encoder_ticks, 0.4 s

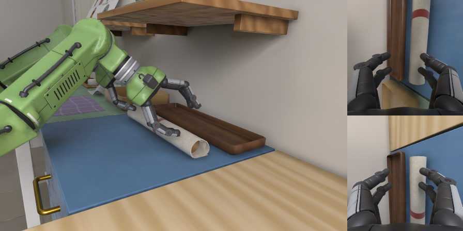R joints -22 -29 58 96 109 108 -12, 530 -180 884, 67 -37 -64, -68 4 -73, 63, tips 19 -40 147, 18 39 147, -18 39 147, -18 -40 147. L joints -9 -34 67 89 42 -89 25, 549 57 885, 67 -37 -64, -68 4 -73, 63, tips 18 39 147, 18 -39 147, -18 -39 147, -18 39 147. Torso joints 590. Base. Camera 175 -601 1049, 59 76 -28, 79 -61 4
1803,1723,2704,3143,3292,3271,1910,63,19,-40,147,18,39,147,-18,39,147,-18,-40,147,1947,1657,2811,3065,2527,1040,2337,63,18,39,147,18,-39,147,-18,-39,147,-18,39,147,590,0,0,2048

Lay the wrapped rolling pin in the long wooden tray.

1742,1814,2778,2923,3020,3487,1816,64,19,-40,147,18,39,147,-18,40,147,-18,-40,147,2074,1726,2858,2914,2852,874,2299,64,18,40,147,18,-40,147,-18,-40,147,-18,40,147,590,0,0,2048
